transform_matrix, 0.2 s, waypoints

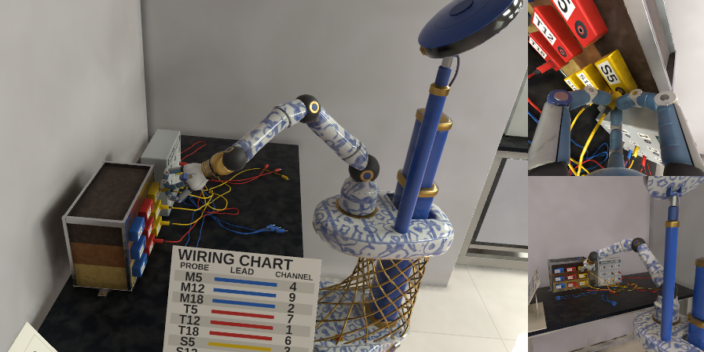R 773 135 188, 84 -16 -52, 9 -90 43, 12, tips 0 -16 132, 7 4 128, -14 9 133. Base. Camera 710 1411 990, -17 -85 -50, -99 15 7
matrix: 0.536 0.095 0.839 0.773 0.407 -0.899 -0.159 0.135 0.739 0.427 -0.521 0.188; gripper: 0.012; thumb: 0.000 -0.016 0.132; index: 0.007 0.004 0.128; middle: -0.014 0.009 0.133
base: 0.000 0.000 0.000

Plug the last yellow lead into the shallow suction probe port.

matrix: 0.479 0.061 0.876 0.772 0.423 -0.890 -0.169 0.135 0.769 0.452 -0.452 0.185; gripper: 0.018; thumb: 0.000 -0.018 0.132; index: 0.012 0.007 0.130; middle: -0.016 0.010 0.133
